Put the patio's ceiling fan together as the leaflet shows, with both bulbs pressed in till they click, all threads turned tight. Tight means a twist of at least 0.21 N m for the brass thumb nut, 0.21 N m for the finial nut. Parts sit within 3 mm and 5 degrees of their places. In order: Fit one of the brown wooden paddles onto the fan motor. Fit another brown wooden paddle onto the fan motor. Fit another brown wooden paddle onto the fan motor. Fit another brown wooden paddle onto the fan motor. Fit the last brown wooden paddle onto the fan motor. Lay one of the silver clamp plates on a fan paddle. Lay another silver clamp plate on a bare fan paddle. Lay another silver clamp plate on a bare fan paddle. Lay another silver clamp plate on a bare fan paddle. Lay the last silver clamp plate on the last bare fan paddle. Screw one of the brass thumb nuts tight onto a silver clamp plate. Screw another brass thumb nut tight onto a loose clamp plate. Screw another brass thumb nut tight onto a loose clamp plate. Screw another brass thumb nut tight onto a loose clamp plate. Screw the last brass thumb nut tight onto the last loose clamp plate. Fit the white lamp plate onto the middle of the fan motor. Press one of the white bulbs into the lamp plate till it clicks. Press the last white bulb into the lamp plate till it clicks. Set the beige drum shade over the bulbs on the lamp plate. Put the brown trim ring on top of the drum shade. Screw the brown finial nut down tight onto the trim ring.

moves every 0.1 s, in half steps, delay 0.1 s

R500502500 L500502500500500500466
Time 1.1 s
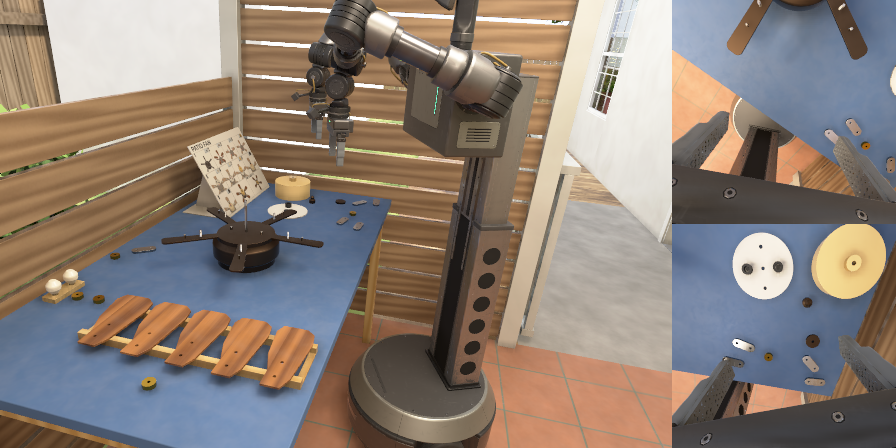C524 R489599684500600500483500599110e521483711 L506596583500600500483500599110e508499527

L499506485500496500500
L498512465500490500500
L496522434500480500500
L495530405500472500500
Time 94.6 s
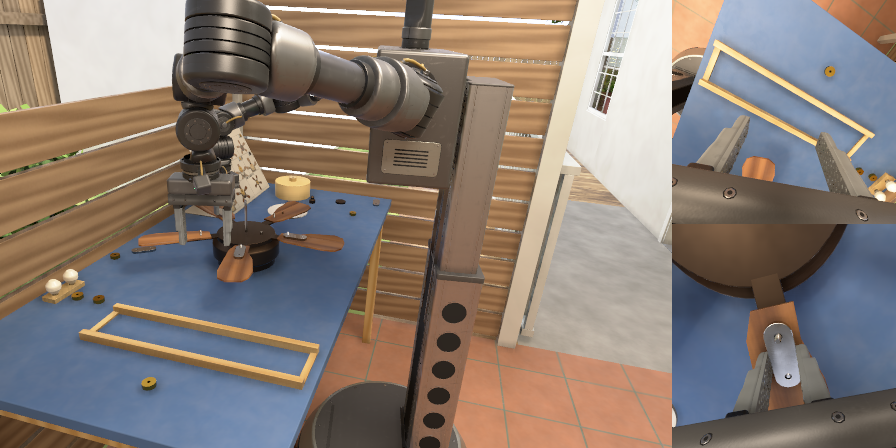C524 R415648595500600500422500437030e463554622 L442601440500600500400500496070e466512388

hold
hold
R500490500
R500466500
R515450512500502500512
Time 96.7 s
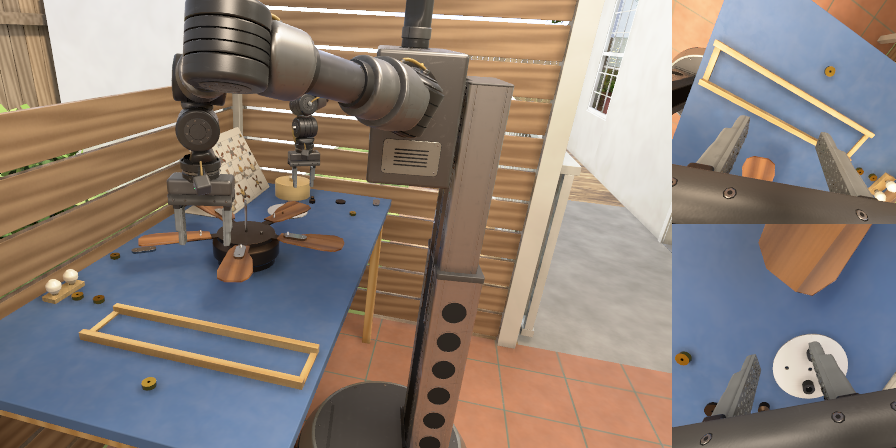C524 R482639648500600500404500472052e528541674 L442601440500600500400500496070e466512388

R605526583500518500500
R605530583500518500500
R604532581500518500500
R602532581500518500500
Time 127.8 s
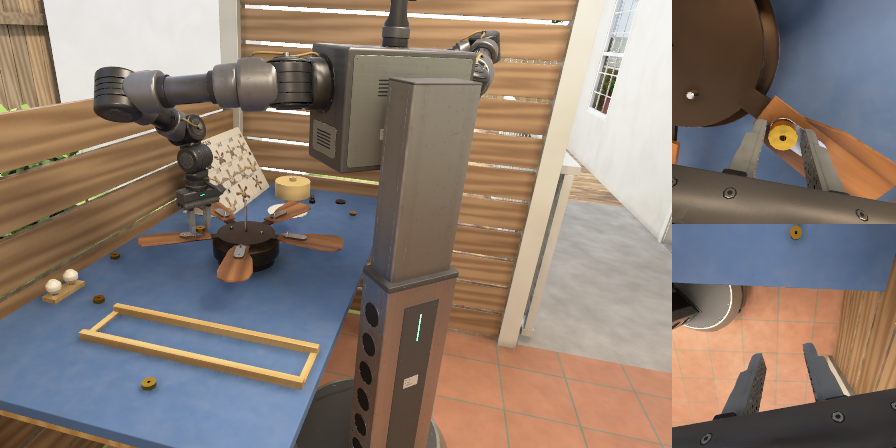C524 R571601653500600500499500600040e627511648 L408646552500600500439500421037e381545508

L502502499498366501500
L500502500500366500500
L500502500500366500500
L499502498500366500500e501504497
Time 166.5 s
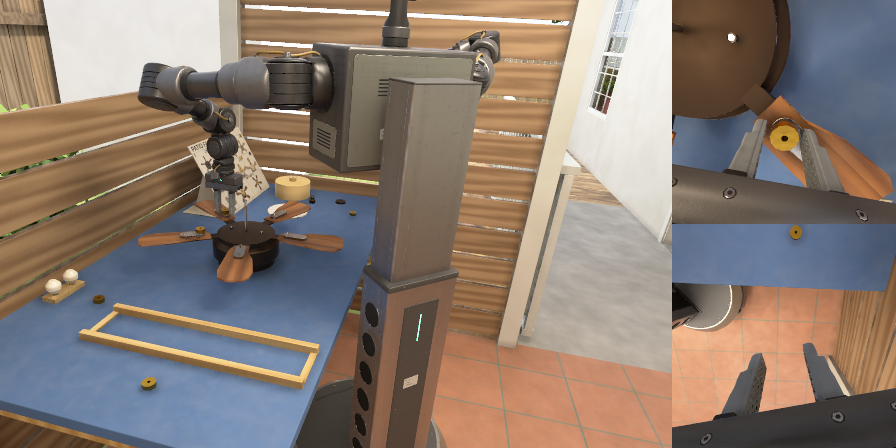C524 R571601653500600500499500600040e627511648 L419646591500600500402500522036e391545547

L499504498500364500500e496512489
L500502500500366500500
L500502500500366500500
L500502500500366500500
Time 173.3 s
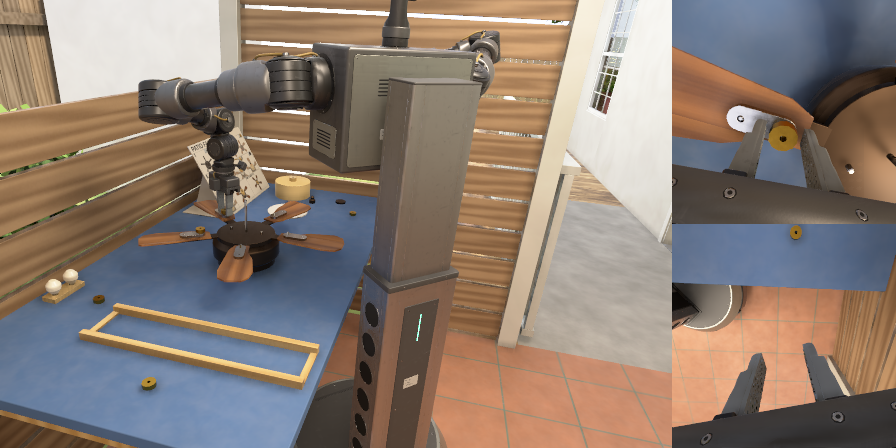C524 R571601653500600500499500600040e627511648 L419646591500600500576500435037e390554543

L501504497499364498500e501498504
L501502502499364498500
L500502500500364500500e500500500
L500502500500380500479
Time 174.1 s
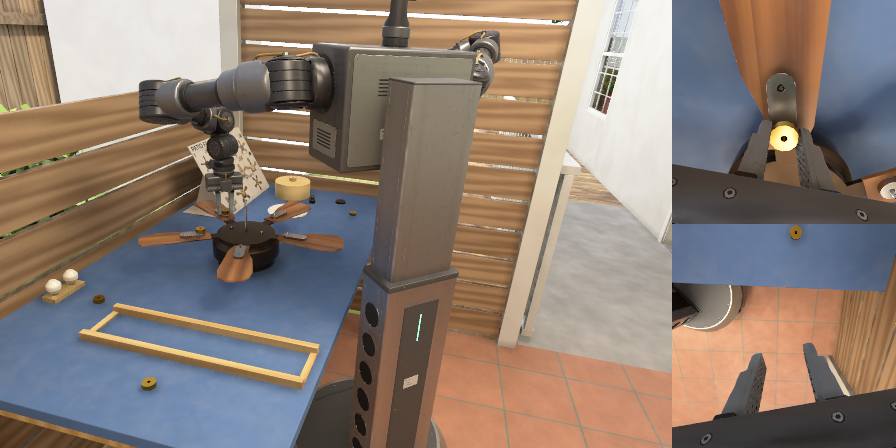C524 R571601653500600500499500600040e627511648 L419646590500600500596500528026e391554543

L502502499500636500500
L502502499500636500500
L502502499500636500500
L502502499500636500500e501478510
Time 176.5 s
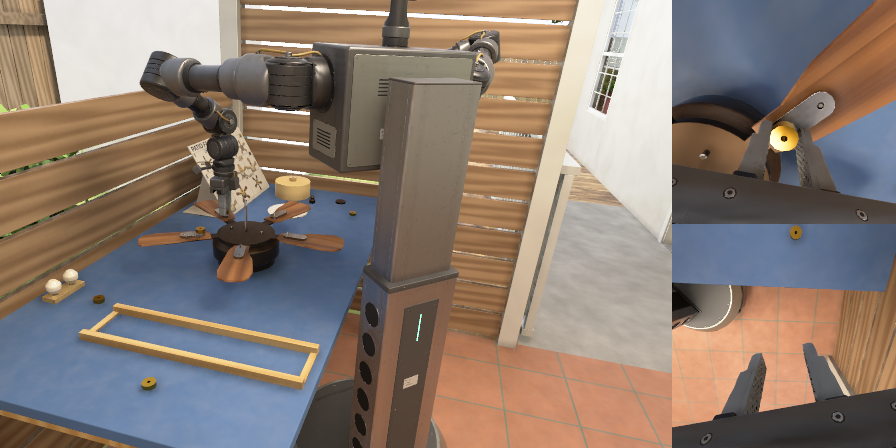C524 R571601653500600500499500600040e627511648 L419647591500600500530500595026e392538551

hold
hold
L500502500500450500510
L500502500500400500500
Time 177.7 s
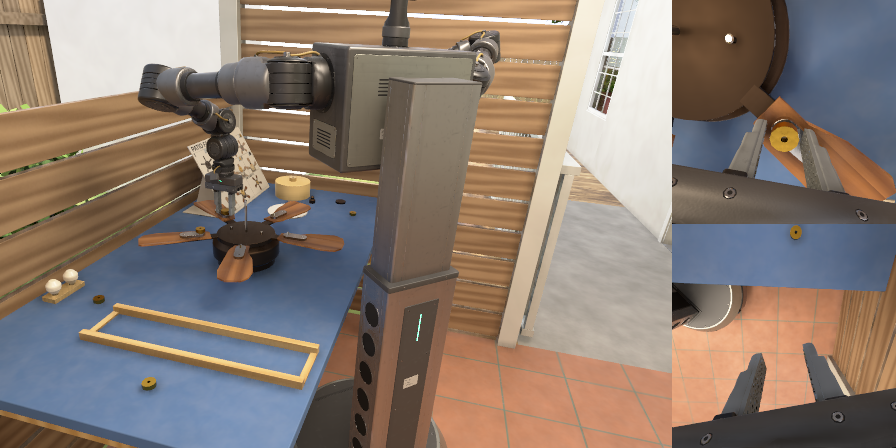C524 R571601653500600500499500600040e627511648 L419647590500600500401500512036e391546547

L500502500500364500500
L500502500500364500500e500514494
L499504498498366501500
L500502500498364501500
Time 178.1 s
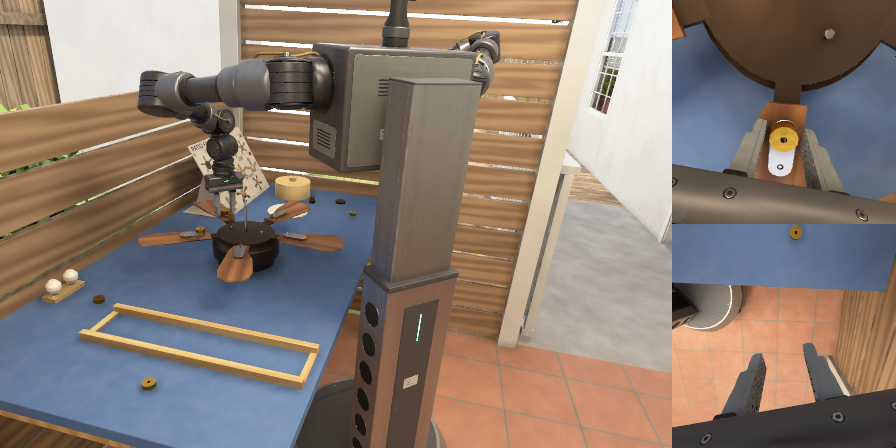C524 R571601653500600500499500600040e627511648 L419647590500600500421501438036e390549545

L500502500500366500500
L501502502501364502500
L499502498500366500500e501514496
L500502500500366500500
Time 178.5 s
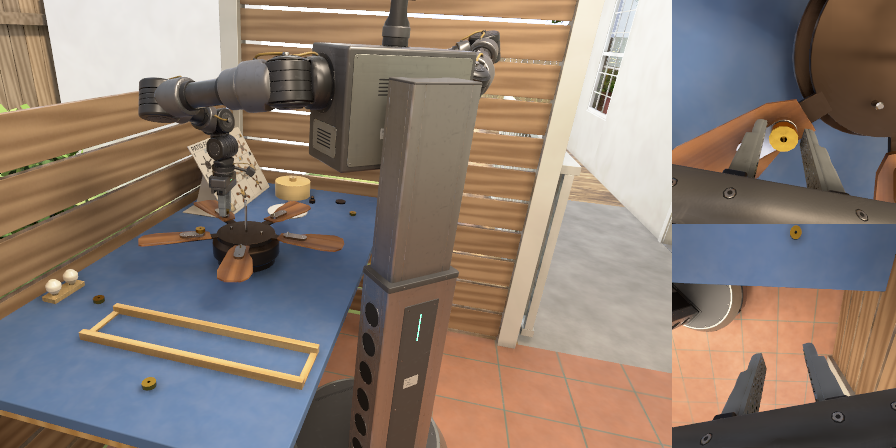C524 R571601653500600500499500600040e627511648 L419647591500600500499500400036e390553544

L500502500500366500500e501498504
L502502499500364500500
L500502500500364500500e501496502
L501502497500364500500e498492501
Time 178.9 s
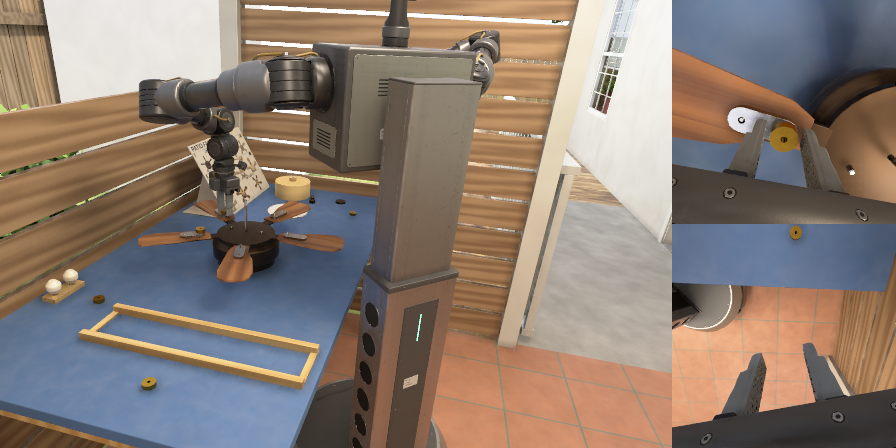C524 R571601653500600500499500600040e627511648 L419647590500600500583500444036e390554543

L500502500500364500500
L500502500500364500500
L500502500499364498500e500512494
L500502500500380500479
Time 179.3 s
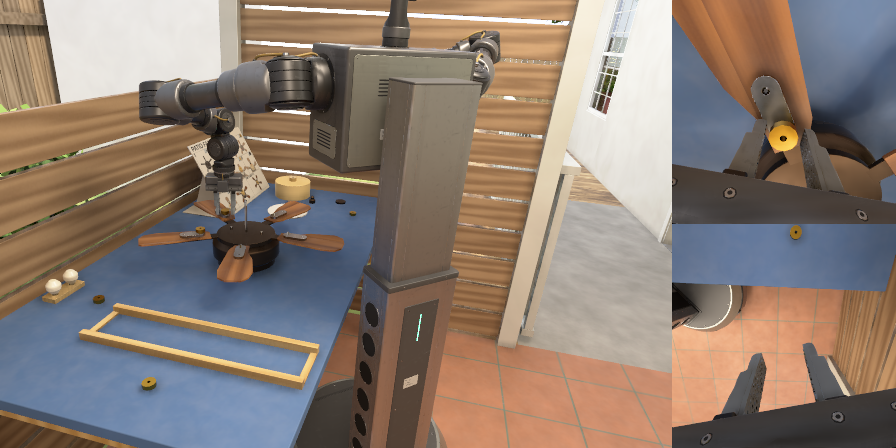C524 R571601653500600500499500600040e627511648 L419647590500600500598500519036e391554543

L499502498500462500500
L500502500500554500500
L500502500500614500500
L500502500500630500500e499478509
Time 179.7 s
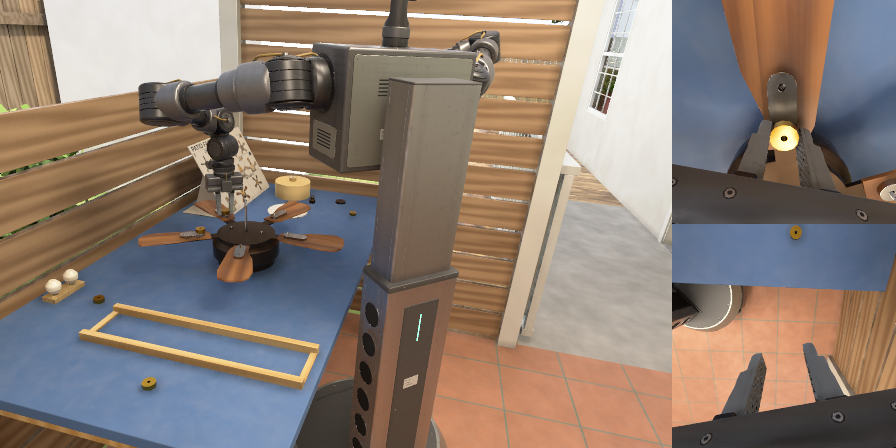C524 R571601653500600500499500600040e627511648 L419647590500600500596500530026e391555543

L501502502500632500500
L501502502500632500500
L503502501500632500500
L503500501500632500500
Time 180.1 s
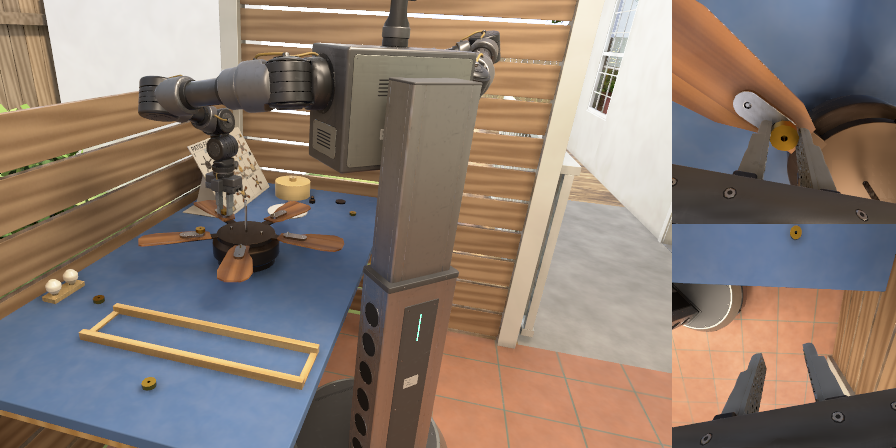C524 R571601653500600500499500600040e627511648 L419647590500600500578500438026e390551544

L503500501500630500500e502480512
L502500499500630500500
L502500499500630500500
L504500499500632500500e502476512
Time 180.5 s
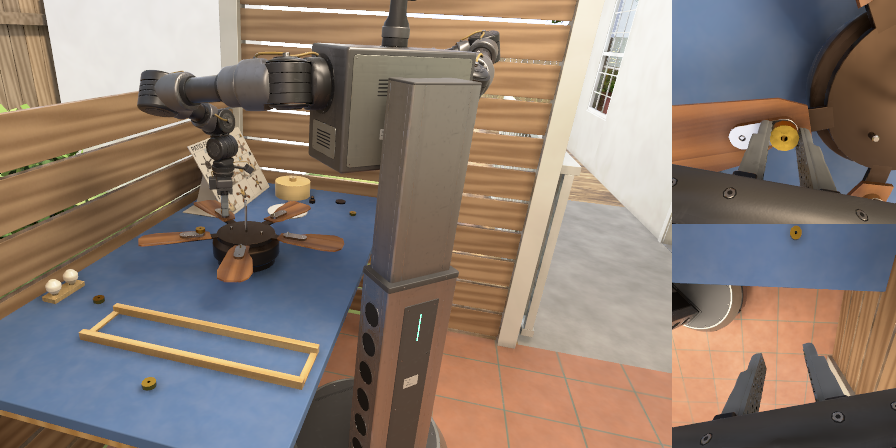C524 R571601653500600500499500600040e627511648 L419647591500600500515500401026e390549545

L504500499500632500500
L504500499500632500500
L504500499500630500500
L504500499500630500500
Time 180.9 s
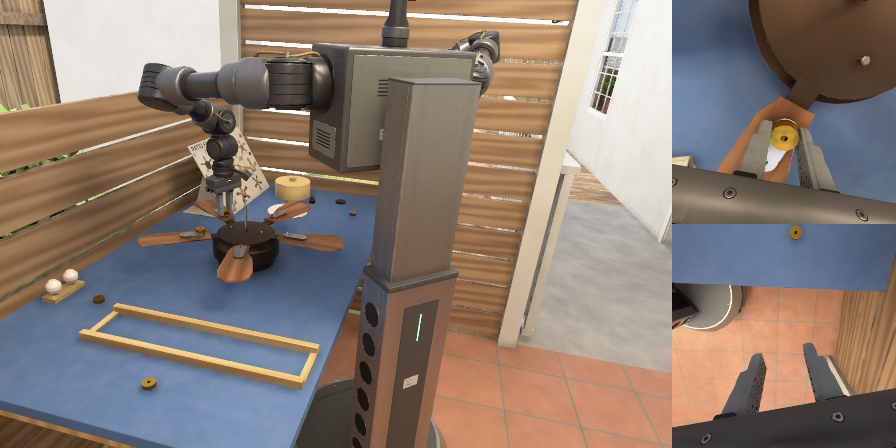C524 R571601653500600500499500600040e627511648 L419647591500600500427500432026e391544548

L503500497500632500500e505476513
L503500497500634500500
L501500497500632500500
L501500497500632500500e501492504
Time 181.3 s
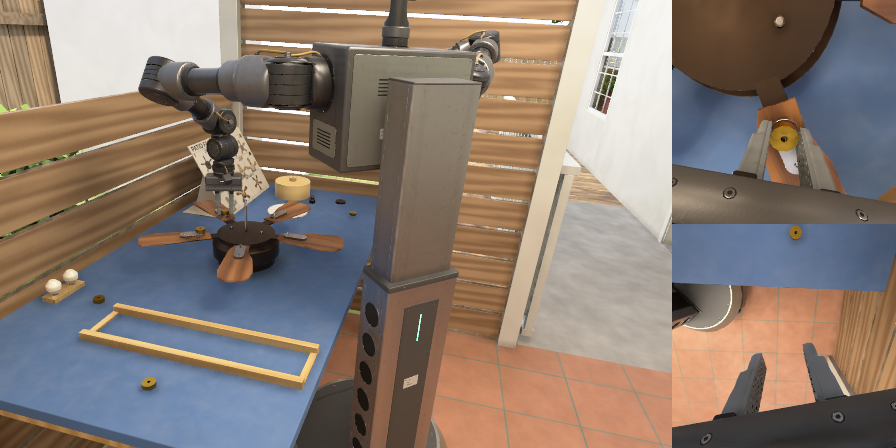C524 R571601653500600500499500600040e627511648 L419647590500600500400500500026e392541550

L501500502500630500500
L503500501500624500500
L503500501500584500500
L502500499500540500500
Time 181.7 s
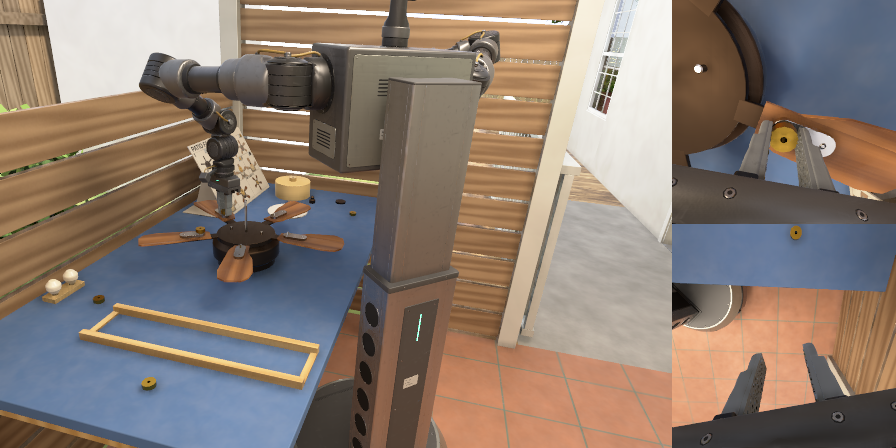C524 R571601653500600500499500600040e627511648 L419647591500600500431500573025e392539551

hold
hold
hold
L501500497500504500516
hold
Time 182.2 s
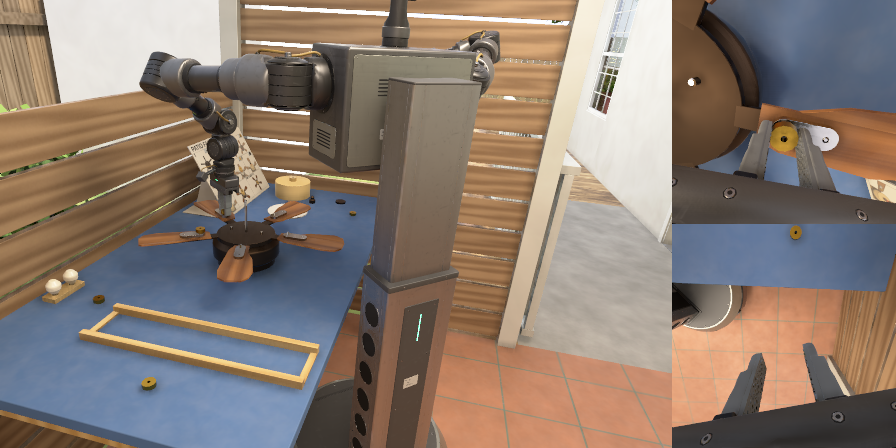C524 R571601653500600500499500600040e627511648 L419647591500600500438500578026e392539551

L500500500
hold
L498490501
L499468498
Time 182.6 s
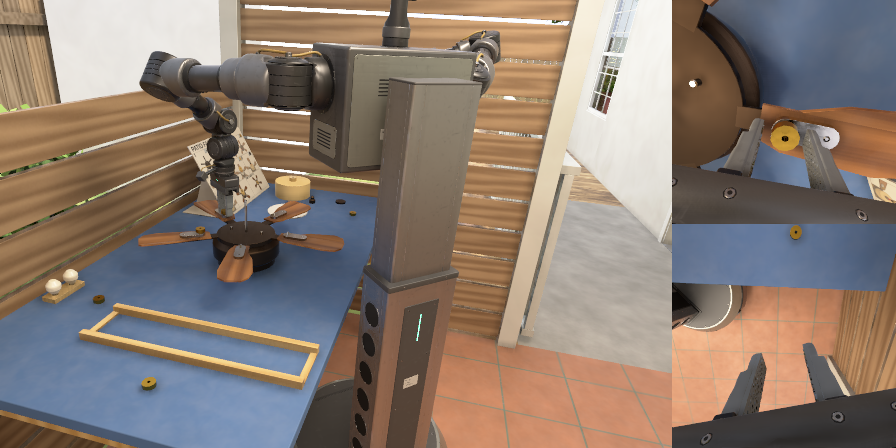C524 R571601653500600500499500600040e627511648 L419647590500600500439500579042e392538551

L490452484500490500510
L472452457500472500500
L451466426500450500500
L435484402500436500500
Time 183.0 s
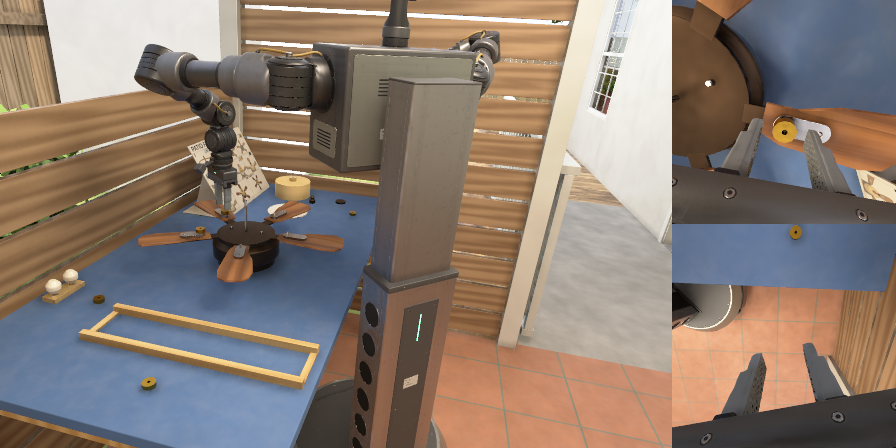C524 R571601653500600500499500600040e627511648 L416638586500600500430500572052e387533541

L426498390499428498500e458512366
L422502385499424498500e465516355
L424502384500424500500
L428502389500426500500
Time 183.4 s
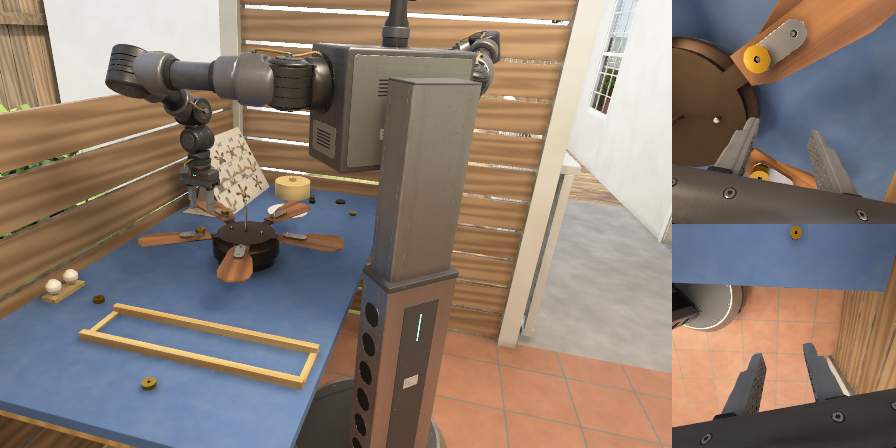C524 R571601653500600500499500600040e627511648 L404637568500600500407500538052e381534522

L426502388498426501500
L424502389498424501500
L424504391498424501500
L426508390500424500500
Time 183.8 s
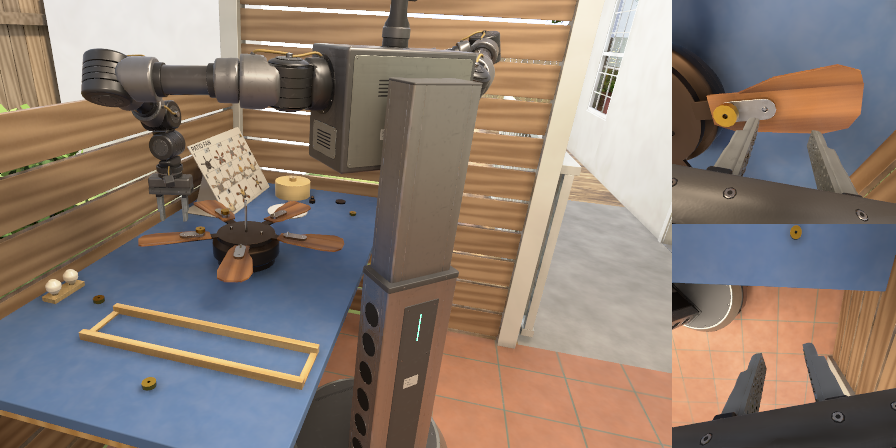C524 R571601653500600500499500600040e627511648 L390637546500600500401500489052e380536495

L428520389500424500500
L429534391500424500500
L431550399498424501500
L435562404498424501500
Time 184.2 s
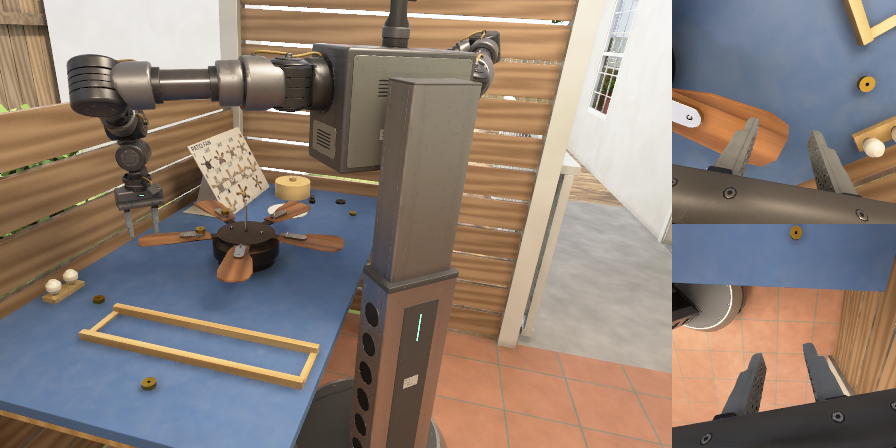C524 R571601653500600500499500600040e627511648 L376640525501600500419501441052e385537475

L438572407499424503500
L439576409501426502500
L444578418501432502500
L453576432501444502500
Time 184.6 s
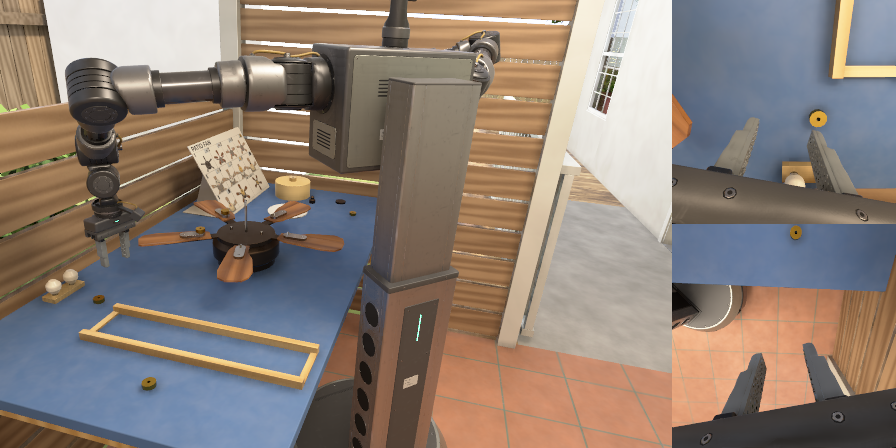C524 R571601653500600500499500600040e627511648 L363652507501600500458500409052e387539470

L470570455501462502500
L484562478500480500500
L496546495e496528525
L500524500
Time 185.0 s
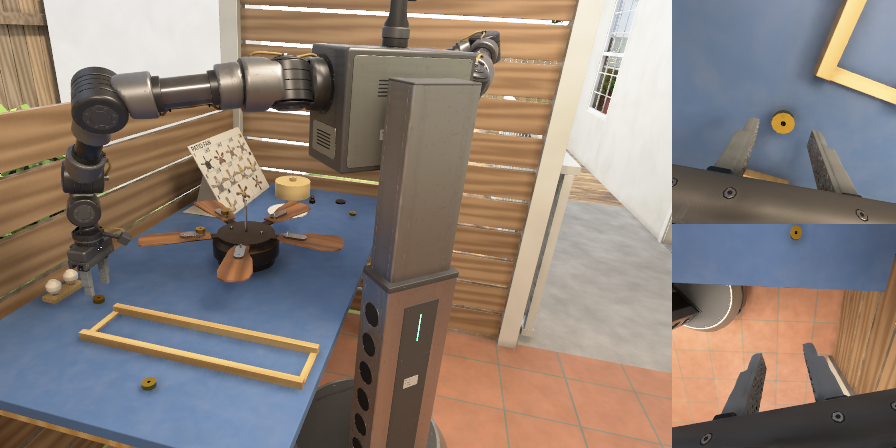C524 R571601653500600500499500600040e627511648 L357666497500600500486500401052e385544476

hold
hold
hold
hold
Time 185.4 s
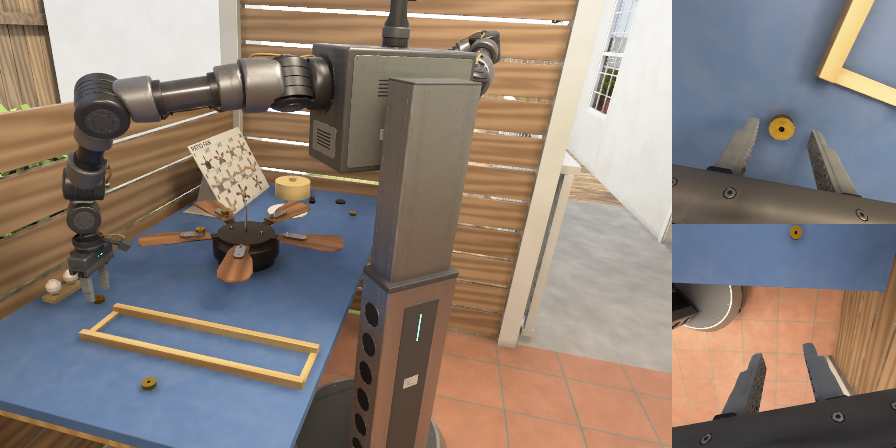C524 R571601653500600500499500600040e627511648 L357669497500600500486500401052e385546478

L499514503
L497524503
L497532503
L498528501498500501463
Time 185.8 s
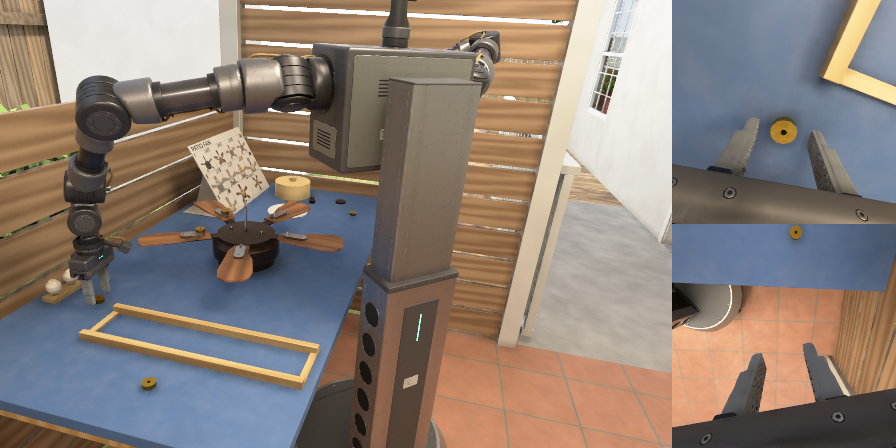C524 R571601653500600500499500600040e627511648 L356671497500600500486500401052e385548479

hold
hold
L500502500
hold
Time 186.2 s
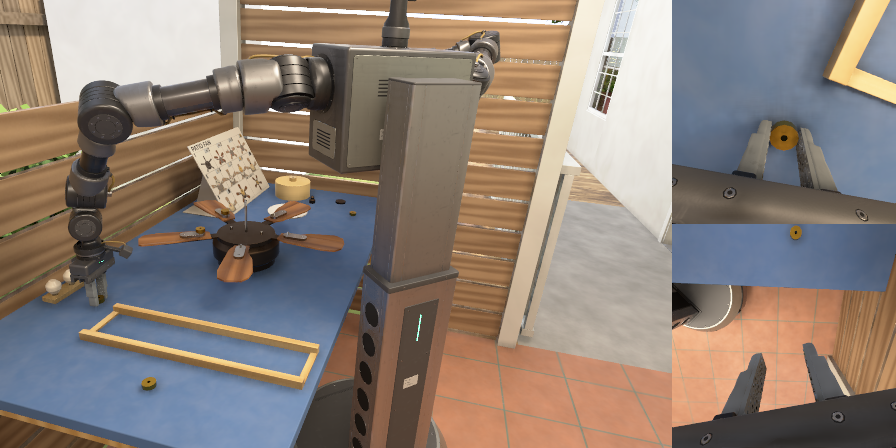C524 R571601653500600500499500600040e627511648 L356674497500600499486499401027e384550482

hold
L500498500
L500478500
L501454504500498500500
L509430520500490500500
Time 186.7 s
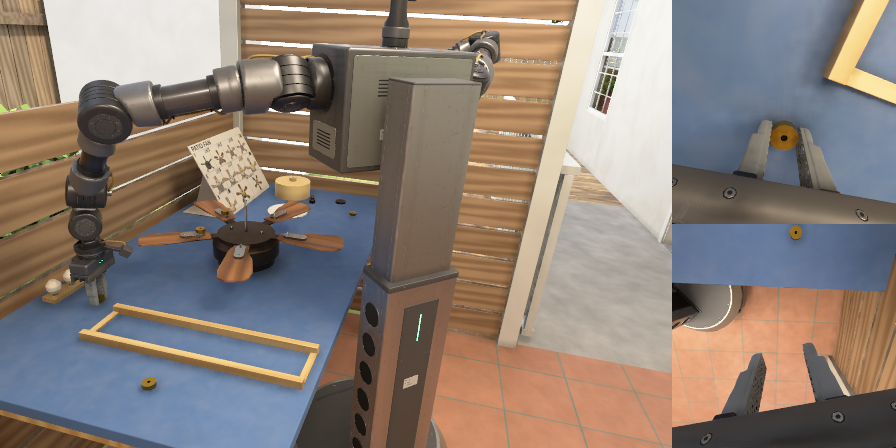C524 R571601653500600500499500600040e627511648 L356672497500600499486499401026e385548479

L519418544500480500500
L528414571500468500500
L534414588500458500500
L538416597500454500500
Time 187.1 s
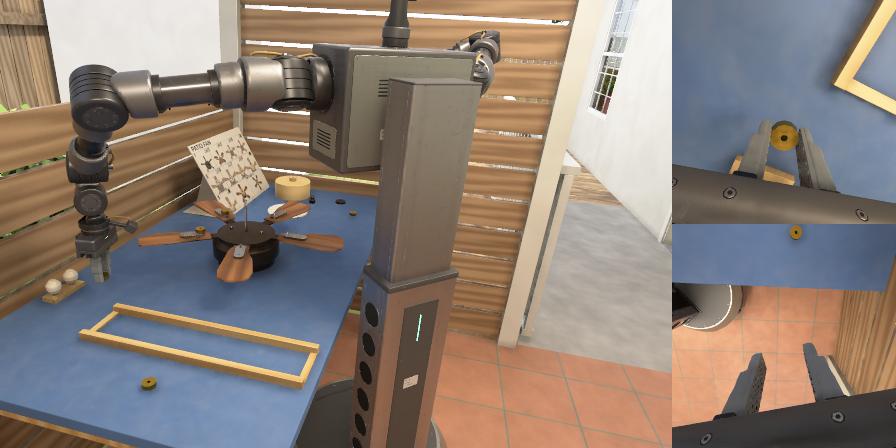C524 R571601653500600500499500600040e627511648 L359658505500600500498500400026e386542474

L541418600499452498500
L548424602499452498500
L554434602499450498500
L565448602500450500500
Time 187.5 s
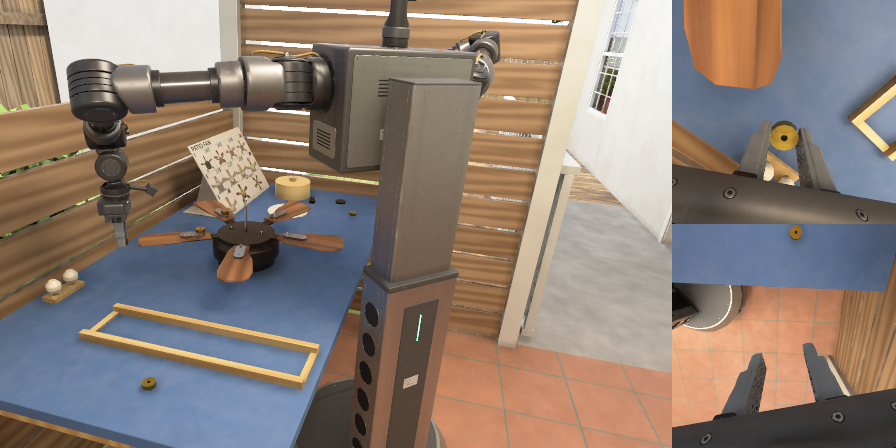C524 R571601653500600500499500600040e627511648 L367642523500600500528500404026e385539476

L576464603500450500500e482498572
L588482601500452500500e482496584
L593494599500452500500e485502598
L597500598500452500500
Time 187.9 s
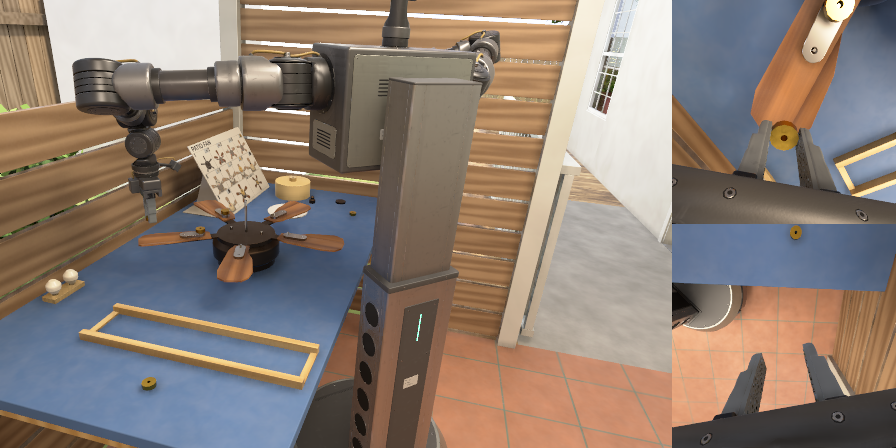C524 R571601653500600500499500600040e627511648 L383633545499600500561500420026e381539493

L597502598501452497500
L598504595501452497500
L598504595502450499500e511512623
L599504591500452500500e517496629
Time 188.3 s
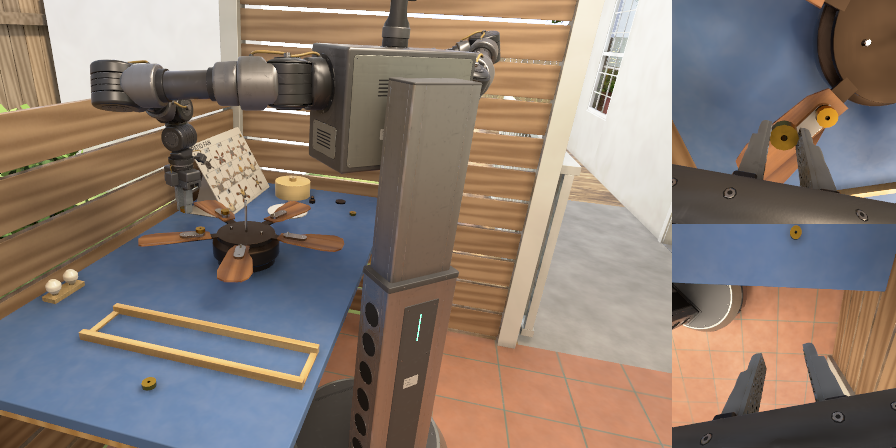C524 R571601653500600500499500600040e627511648 L401633563500600500582500443026e381542515

L603504589500452500500e528496636
L606508582500452500500e538496635
L615512575500450500500e547502632
L617516563500452500500e552508620
